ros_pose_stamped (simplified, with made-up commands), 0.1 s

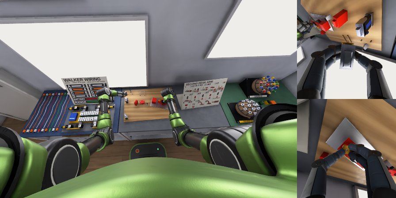R 552 -244 813, 0 1 -100, -50 86 1, 6, tips 0 -11 143, 12 13 145, -12 11 146. L 633 193 878, 25 -73 -63, 51 66 -56, 13, tips 0 15 145, 12 -14 146, -12 -15 146. Base. Camera 98 -4 1703, 49 -4 -87, -8 -100 0
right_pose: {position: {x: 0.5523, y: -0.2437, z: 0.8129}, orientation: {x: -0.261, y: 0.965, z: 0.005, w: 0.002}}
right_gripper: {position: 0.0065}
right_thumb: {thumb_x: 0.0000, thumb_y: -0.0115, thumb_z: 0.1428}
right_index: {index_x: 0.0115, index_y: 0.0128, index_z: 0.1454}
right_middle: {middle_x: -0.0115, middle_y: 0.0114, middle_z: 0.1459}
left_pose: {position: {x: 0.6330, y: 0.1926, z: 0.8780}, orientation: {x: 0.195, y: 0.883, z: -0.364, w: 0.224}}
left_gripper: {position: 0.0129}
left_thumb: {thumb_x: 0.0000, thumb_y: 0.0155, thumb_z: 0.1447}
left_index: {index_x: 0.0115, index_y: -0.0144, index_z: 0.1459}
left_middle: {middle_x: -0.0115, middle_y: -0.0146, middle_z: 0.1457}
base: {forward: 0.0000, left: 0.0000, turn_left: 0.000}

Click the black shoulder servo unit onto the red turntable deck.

right_pose: {position: {x: 0.5521, y: -0.2446, z: 0.8094}, orientation: {x: 0.041, y: 0.999, z: 0.001, w: 0.000}}
right_gripper: {position: 0.0000}
right_thumb: {thumb_x: 0.0000, thumb_y: 0.0013, thumb_z: 0.1369}
right_index: {index_x: 0.0115, index_y: 0.0013, index_z: 0.1404}
right_middle: {middle_x: -0.0115, middle_y: -0.0010, middle_z: 0.1403}
left_pose: {position: {x: 0.6334, y: 0.1925, z: 0.8780}, orientation: {x: 0.195, y: 0.883, z: -0.364, w: 0.223}}
left_gripper: {position: 0.0005}
left_thumb: {thumb_x: 0.0000, thumb_y: -0.0137, thumb_z: 0.1291}
left_index: {index_x: 0.0115, index_y: 0.0134, index_z: 0.1310}
left_middle: {middle_x: -0.0115, middle_y: 0.0112, middle_z: 0.1318}
